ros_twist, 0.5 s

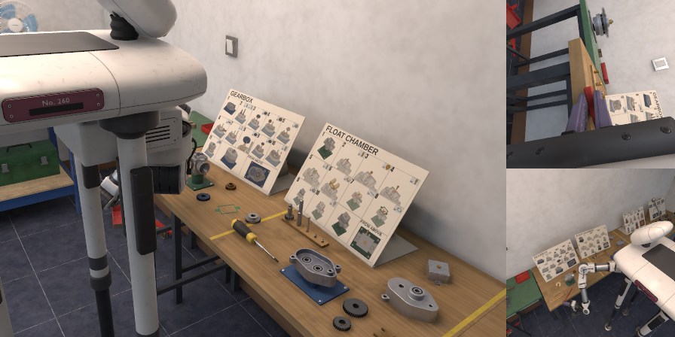R 401 556 7, 77 63 -11, 11 5 99, 11. Base. Camera -163 -848 753, 56 71 -43, 80 -60 6

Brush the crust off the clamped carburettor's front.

twist: {linear: {x: 0.010, y: -0.019, z: 0.056}, angular: {x: -0.15, y: -0.04, z: -0.01}}
gripper: {position: 0.000}
cmd_vel: {linear: {x: 0.000, y: 0.000}, angular: {z: 0.000}}
